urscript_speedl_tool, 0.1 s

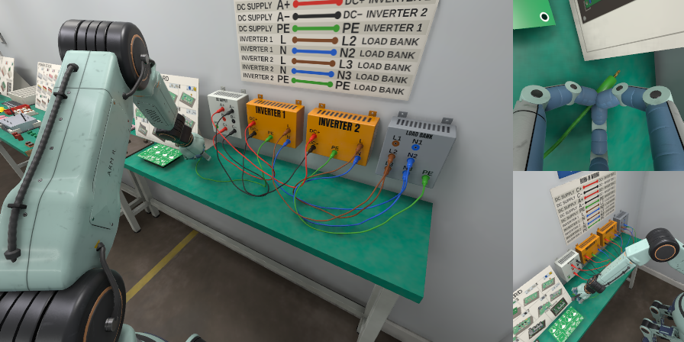R -247 498 825, 13 79 60, 93 -31 21, 0, tips 0 -10 133, 5 2 130, -8 5 133. Camera 519, -4 58 81, 100 6 0

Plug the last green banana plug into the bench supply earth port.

speedl(in_tool([0.015, -0.002, -0.054, 0.00, 0.00, 0.00]), a=5)
rq_move(255)
set_thumb([0.000, 0.000, 0.000])
set_index([0.000, 0.000, 0.000])
set_middle([0.000, 0.000, 0.000])
